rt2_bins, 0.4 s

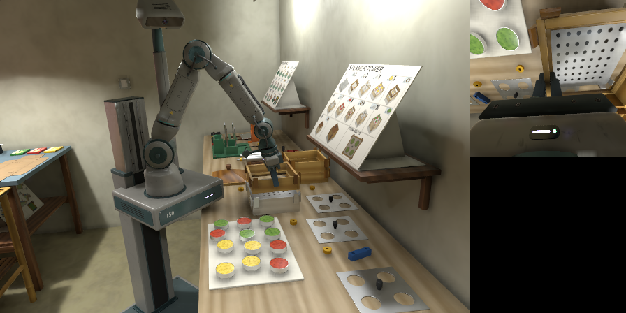R 384 291 134, 12 13 -98, -73 69 0, 9. Base. Camera 1078 -683 615, -65 70 -29, 74 67 -6

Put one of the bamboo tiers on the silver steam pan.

0 128 128 112 127 127 128 255 128 128 128
